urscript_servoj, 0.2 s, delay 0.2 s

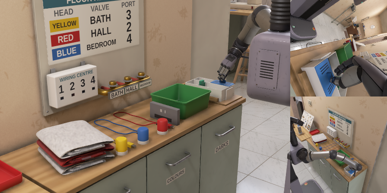R joints 115 43 -20 53 -140 83 14, 468 -437 83, 34 9 -94, -13 99 5, 14, tips 12 25 105, 15 52 106, 3 51 105, -9 34 55. Torso joints 713. Base. Camera -411 1186 619, 61 -73 -32, -77 -64 -1
servoj([2.0005, 0.7509, -0.3485, 0.9312, -2.4500, 1.4523, 0.2430])
rq_move(211)
set_thumb([0.012, 0.025, 0.105])
set_index([0.015, 0.052, 0.106])
set_middle([0.003, 0.051, 0.105])
set_ring([-0.009, 0.034, 0.055])
set_torso([0.713])
set_base([0.000, 0.000, 0.0000])

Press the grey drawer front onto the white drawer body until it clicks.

servoj([2.1693, 0.4707, -0.4234, 1.2430, -2.4287, 1.3577, 0.4738])
rq_move(154)
set_thumb([0.012, 0.017, 0.104])
set_index([0.019, 0.061, 0.105])
set_middle([0.005, 0.061, 0.105])
